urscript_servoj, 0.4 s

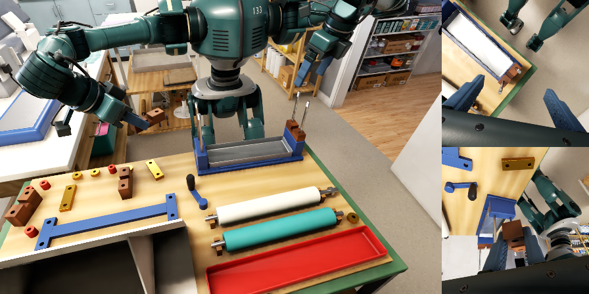R joints 96 63 -90 74 -50 108 78, 434 -342 223, -34 54 -77, -84 -54 -1, 25. L joints 109 34 -90 94 122 -100 91, 412 111 276, -23 -12 -97, -46 89 0, 94. Torso joints 405. Base. Camera 934 -265 548, -73 18 -66, 25 97 -1
servoj([1.6842, 1.0942, -1.5656, 1.2969, -0.8687, 1.8854, 1.3594]) # right
rq_move(197) # right
servoj([1.9101, 0.5956, -1.5638, 1.6409, 2.1360, -1.7416, 1.5933]) # left
rq_move(36) # left
set_torso([0.405])
set_base([0.000, 0.000, 0.0000])

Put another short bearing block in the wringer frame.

servoj([1.8627, 0.7336, -1.7971, 1.3124, -0.7834, 2.0117, 1.0145]) # right
rq_move(219) # right
servoj([1.9075, 0.5977, -1.5646, 1.6438, 2.1343, -1.7387, 1.5929]) # left
set_torso([0.406])
